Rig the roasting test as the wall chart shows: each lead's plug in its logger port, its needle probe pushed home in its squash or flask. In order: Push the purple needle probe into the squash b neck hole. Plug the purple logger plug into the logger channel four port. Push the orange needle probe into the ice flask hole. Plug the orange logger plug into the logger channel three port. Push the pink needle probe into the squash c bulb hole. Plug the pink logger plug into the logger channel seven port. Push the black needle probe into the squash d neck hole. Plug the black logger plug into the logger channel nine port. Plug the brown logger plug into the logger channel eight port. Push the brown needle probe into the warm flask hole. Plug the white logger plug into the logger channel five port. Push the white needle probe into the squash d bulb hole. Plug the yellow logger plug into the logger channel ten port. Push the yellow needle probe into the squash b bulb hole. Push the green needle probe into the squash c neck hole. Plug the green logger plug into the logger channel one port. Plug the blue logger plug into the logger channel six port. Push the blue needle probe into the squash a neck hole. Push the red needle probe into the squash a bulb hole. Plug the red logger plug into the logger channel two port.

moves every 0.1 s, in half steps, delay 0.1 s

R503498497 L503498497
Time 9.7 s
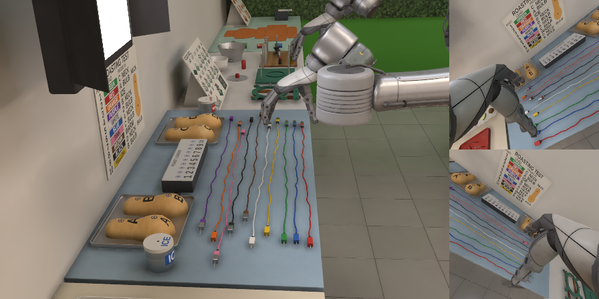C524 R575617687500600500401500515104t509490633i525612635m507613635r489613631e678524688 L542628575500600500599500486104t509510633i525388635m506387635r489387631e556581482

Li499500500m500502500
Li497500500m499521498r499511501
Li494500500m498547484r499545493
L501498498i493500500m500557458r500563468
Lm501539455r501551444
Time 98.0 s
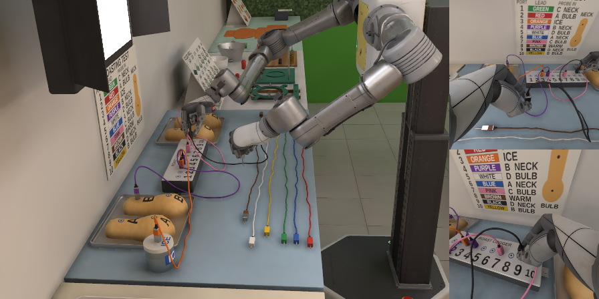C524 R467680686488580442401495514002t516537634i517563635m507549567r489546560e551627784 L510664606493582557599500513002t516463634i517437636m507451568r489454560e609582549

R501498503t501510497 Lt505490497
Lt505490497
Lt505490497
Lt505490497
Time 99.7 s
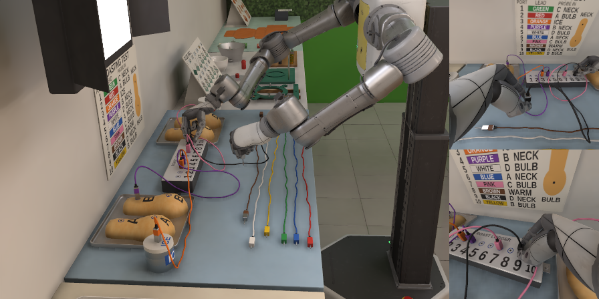C524 R467686686489580442401496514000t517539633i521563636m507549567r489546560e552629782 L510664606493582557599500513002t516463634i517437636m507451568r489454560e609582549

R502498501t503527489i504469485 Lt505490497
Rt503527488i505470485 Lt505490497
Rt503528488 Lt505490497
Rt503528488 Lt505490497
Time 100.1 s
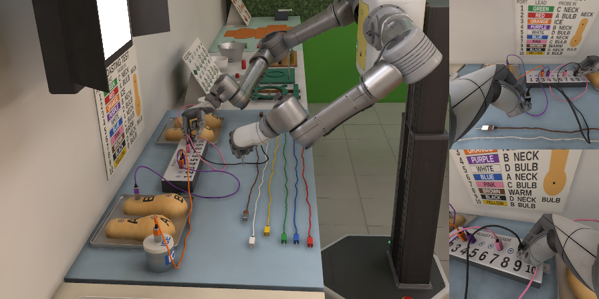C524 R467686686489581442401497514001t517539633i518563636m507549567r489546560e551629782 L510664606493582557599500513002t516463634i517437636m507451568r489454560e609582549

Rt503528488 Lt505490497
Rt501514495i502484494 Lt505490497
R504498501t500500499i499500500 Lt505490497
R504496501t500499500i500501500 Lt505490497
Lt505490497
R504494501t500499500i500500499 Lt505490497
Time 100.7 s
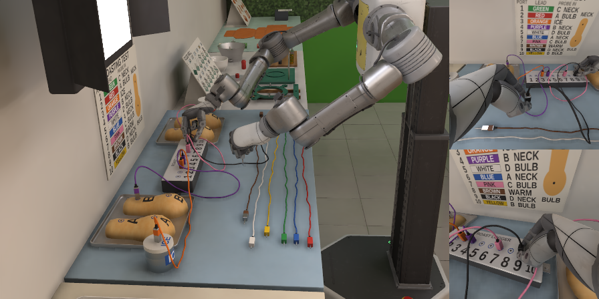C524 R467685686489581442401497514004t516537633i518565636m507549567r489546560e551629782 L510664606493582557599500513002t516463634i517437636m507451568r489454560e609582549

Lt505490497
R502486505t499496500i499504500m500500501r500500501 L505496510t505490497
R504472512t499495501i499506500m500501504r500498505 L503494527t505490497
R506452524t499495501m500499505r500497507 L497488554499498502500t505490497
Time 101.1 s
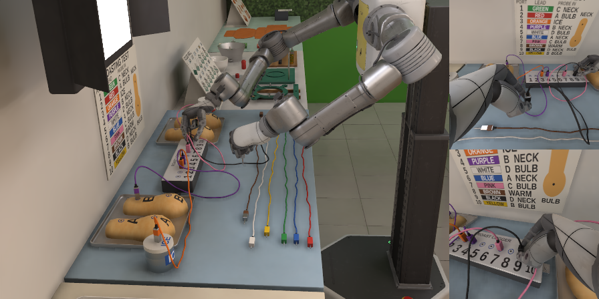C524 R468684687489581442401497514008t516535633i517568636m507549568r489546561e551629783 L510664608493582557599500513002t516463634i517437636m507451568r489454560e609582549

R507434533i499502500m499498508r500498507 L493484583499496502500t505490497
R519430541507500498500i500499500m499499505r500499506e487436546 L491482603500494500500t505489497i502513496
R539436549516500497500i500499500m500501504r500500504e487422553 L492482612498494499500t505487496i503515495
R560452557526500495500m500500502 L493484615498494499500t505485495i503517494
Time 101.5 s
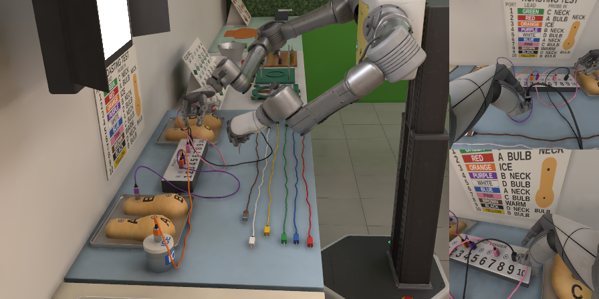C524 R470671694489582444401496514012t515531634i517571636m507548576r489543570e550620791 L508662625491582557599500516002t516463634i517438636m507451568r489454560e601581551

R574466560534498494500m500500502 L493482615t505482494i503519492
R581476562539498493500m500500502 L492482614500496500500t505480493i503521491
R583480563541500492500m500500502e497430526 L492482614500494500500t505478491i504523490
R583482563541500492500e497430520 L491484616499494502500t505478492
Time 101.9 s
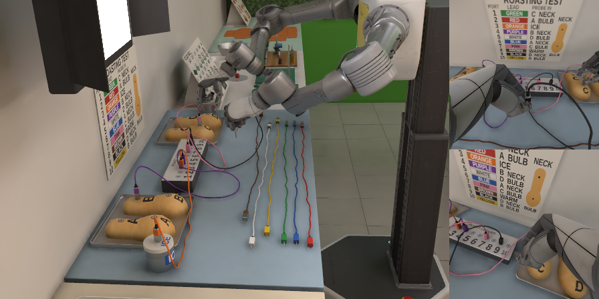C524 R486665707492593465401496513012t515531634i517571636m507548578r489543571e550606802 L506659649489582556598500519002t516463634i517438636m507451568r489454560e587590555

R584482561540500491500m500499501e497434514 L491482616499494502500t505478492e406562557
R583484563540500491500e498442510 L491482616t506479492i500524489e401554570
R582486567541500492500e498448506 L491482616500496500500t506481493i498522490
R578494572541500492500e499454504 L490482614500494500500t506479492i501524490
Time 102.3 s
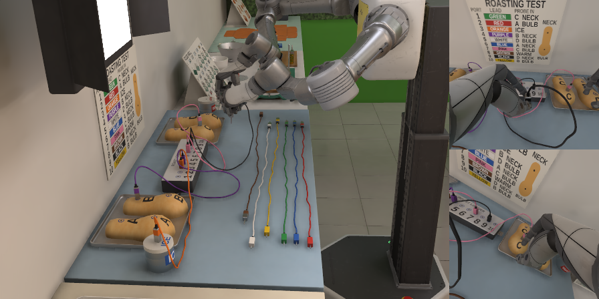C524 R505661723496600495401497513012t515531634i517571636m507547580r489543571e550591807 L503655676487582556597500523001t516462634i517438636m507451568r489454560e563606570

R574500577541500492500 L492482614500494500500t507478492i504522491
R565510584541500492500 L491482616499494502500t507478492
R558518590541500492500 L489484615499494502500t506485495i502516494e422534612
R552526596540502491500 L485484614500494500500t506483494i503519493e428518614
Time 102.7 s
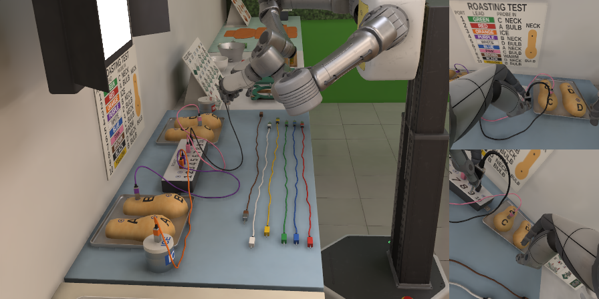C524 R517662738500598520401498512012t515531634i517571636m507547580r489543571e551586810 L501652697485582555596500527001t516462634i518438636m507451568r489454560e550613586

R547532597537502492500 L476486611500494500500t507480493i504521492e438514616
R547534597537502492500 L465488606t507478492i504523490e447508613
R545534598536502494500e511506517 L450490601499496502500t507478492i503524490e456500607
R545536598536500494500e511510517 L436494591499494502500t507479492i500525489e464496602
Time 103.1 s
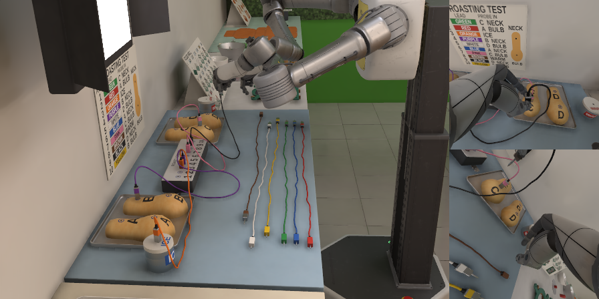C524 R527669759505590544401499513012t515531634i517571636m507547580r489543571e554586814 L495650721483582554595500530000t517462634i523438636m507451568r489454560e536616610

R542534593536500494500e511514517 L426498583502494501500t507479492i501524489e473496596
R536528580532500495500e510516512 L420498577502494501500t507478492i504523490e478494592
R528520557523502496500e505512508 L417498574t507478492e483490592
R518512532513502499500 L416498571501494503500t507478492i502524490e487488593
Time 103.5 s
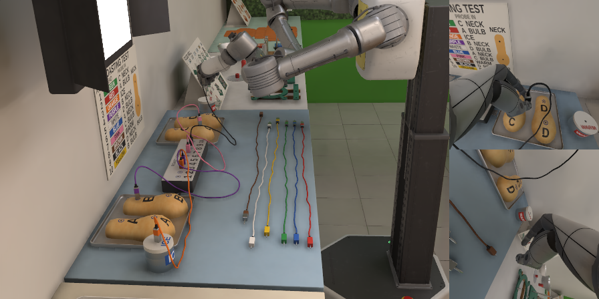C524 R535675778508577563401500513012t515531634i517571636m507547580r489543571e557588818 L479650739481582553594499534001t517462634i523439636m507451568r489454560e530615631

L416500571501494503500t508479492i497525488e493490600
R504500500503500499500 L421510564501494503500t508479492e500494598
L432528556t509478492i503523490e507504590
L454552536t509478491e513520569
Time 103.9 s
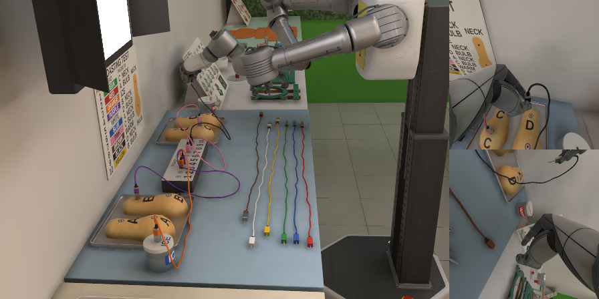C524 R537676781509574566401500513012t515531634i517571636m507547580r489543571e557589819 L462652755480583552593499537001t516462634i517438636m507451568r489454560e528612652

L477572517501498503500t509478492i504522491e518534543
R501496496 L491572501t508478492e516534525
L498560495t508478492e512526513
L500538494t509478491e509520510
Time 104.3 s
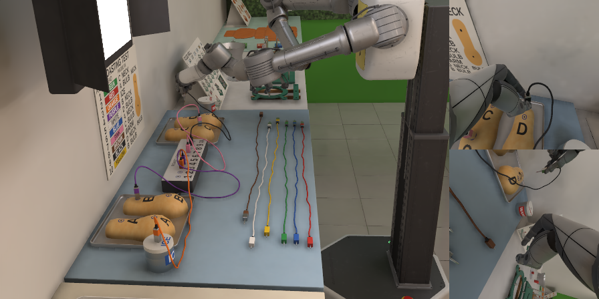C524 R536676781509574566401500513012t515531634i517571636m507547580r489543571e557589818 L457667759479583552593500538001t516462634i517438636m507451568r489454560e532618663

Lt508481493i503519492e506512507
Lt507488496i502513495
Lt505491497i502511496
Lt505491497
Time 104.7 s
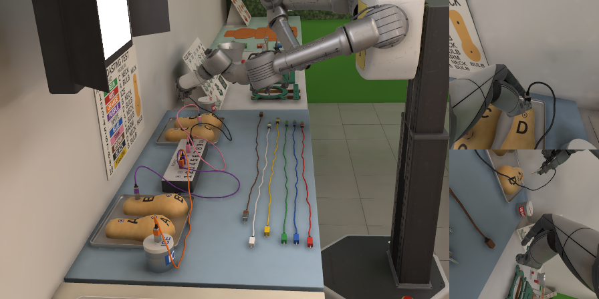C524 R537676781509574566401500513012t515531634i517571636m507547580r489543571e557589818 L457669759478582553593500538002t516462634i517438636m507451568r489454560e532619663

Lt505490497
Lt505490497
R500498496 L500498494t505490497
R500498494 Lt505490497
L502498494t505490497
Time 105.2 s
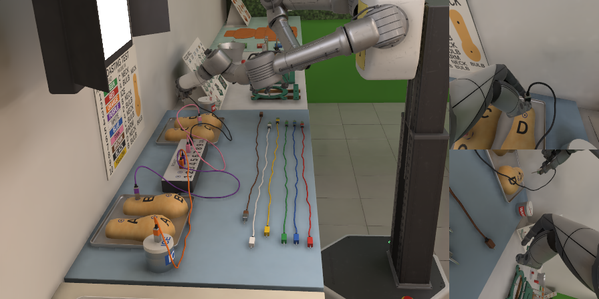C524 R536676781509574566401500513012t515531634i517571636m507547580r489543571e557589818 L457669759478582553593500538002t516463634i517438636m507451568r489454560e532619663

Lt505490497
Lt505490497
Lt505490497
L503504499502500501500t505490497
L503514497503500503500t505490497
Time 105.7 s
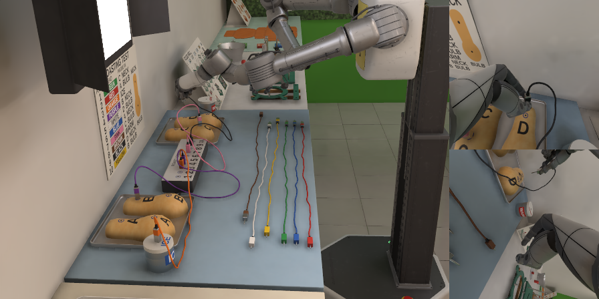C524 R536676781509574566401500513012t515531634i517571636m507547580r489543571e557589818 L457670758478582553593500538002t516463634i517438636m507451568r489454560e532619662

L504528495502500505500t505490497
L504538495502500505500t505490497e512524507
L504536495502500505500t505490497e512524509
L503526497503500503500t505490497e510518508
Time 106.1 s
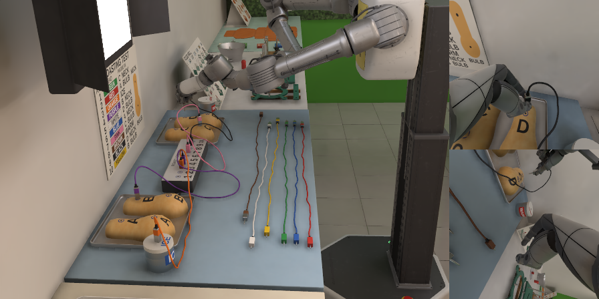C524 R536676781509574566401500513012t515531634i517571636m507547580r489543571e557589818 L457675758476581554593502538002t516463634i517438636m507451568r489454560e534623662

L503514497t505490497
Lt505490497
Lt505490497
Lt505490497
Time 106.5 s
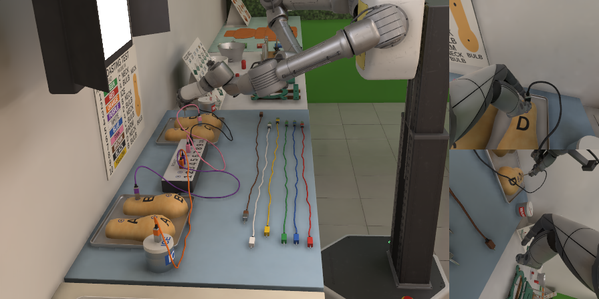C524 R536676781509574566401500513012t515531634i517571636m507547580r489543571e557589818 L457679758475580555593503538002t516463634i517438636m507451568r489454560e535626662

Lt505490497
L503498499499500502500t505490497
L503502499497500503500t505490497
L503506497t505490497
L501510496t505490497
L501514496t505490497
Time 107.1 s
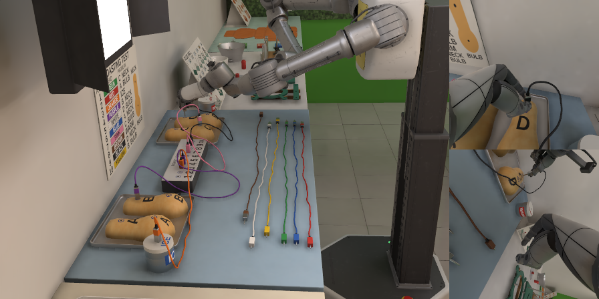C524 R536676781509574566401500513012t515531634i517571636m507547580r489543571e557589818 L457680758474580554593504538002t516463634i517438636m507451568r489454560e535626663

L503516499t505490497
L503510499t505490497
Lt506488497i502513496
Lt506486496i502515495
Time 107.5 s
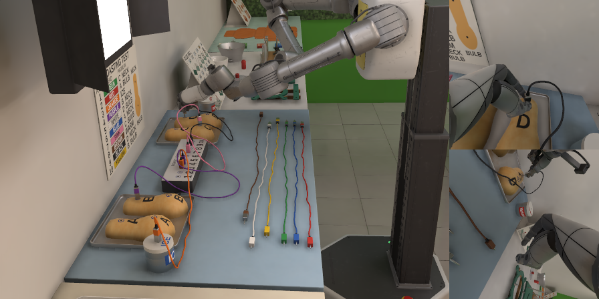C524 R536676781509574566401500513012t515531634i517571636m507547580r489543571e557589818 L457683758474580554593505538002t516463634i517438636m507451568r489454560e537628664

Lt505490497i501511496
Lt505490497
L503498497t505490497
Lt505486496i502514495r500500501
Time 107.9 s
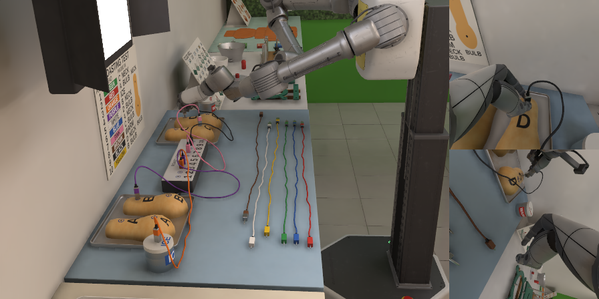C524 R536676781509574566401500513012t515531634i517571636m507547580r489543571e557589818 L457684758474580554593504538002t516463634i517438636m507451568r489454560e537628664

Lt506480493i504520492
L503500499t506480493i504521492
L503504499t506480493
L501508496t506481493i502522491
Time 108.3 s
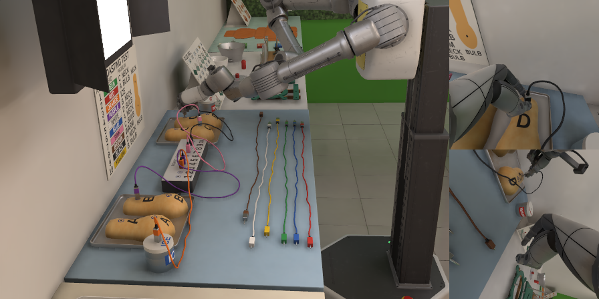C524 R536676781509574566401500513012t515531634i517571636m507547580r489543571e557589818 L457684758474580554593504538001t517462634i519438636m507451568r489454561e537628664

L501510496t506481493r500500499
L501512498t507479492i501526488
L501516498t507475490i499531484
L501520498t508471487i502535481
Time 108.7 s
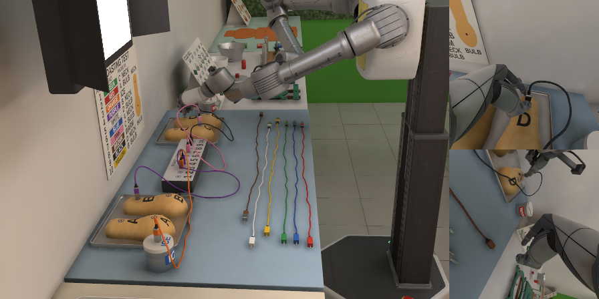C524 R536676781509574566401500513012t515531634i517571636m507547580r489543571e557589818 L457685758474580554593504538000t517461633i519438636m507451568r489454560e537629665

L501520498t509466484i507536480
L501514498t509462480i508539477
Lt509460478i509541475
L503510497t509460478
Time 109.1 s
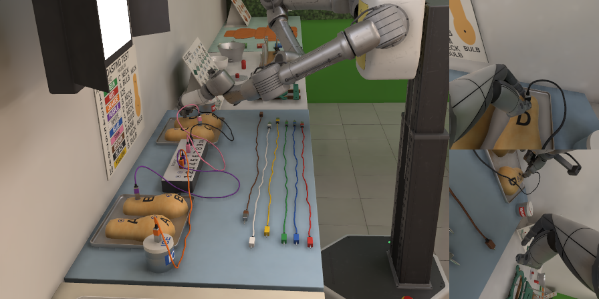C524 R536676781509574566401500513012t515531634i517571636m507547580r489543571e557589818 L457687758474580554593505538000t517461633i517438636m507451568r489454560e538630666

L501504496t509461479
L501500496t509461479e496494505
hold
hold
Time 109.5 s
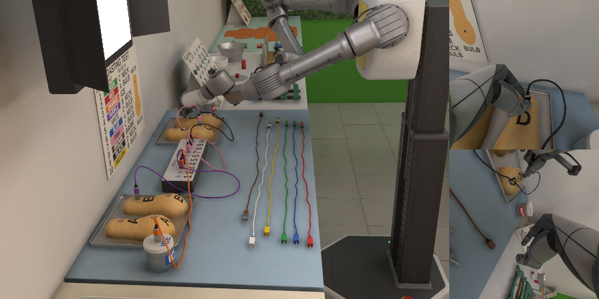C524 R536676781509574566401500513012t515531634i517571636m507547580r489543571e557589818 L457687758474580554593505538000t517461633i517438636m507451568r489454560e538630665

L501500496t508465483i508539478
L501498496t504483494i503519493
Lt500501500i500499500
L503496497
Li500499500
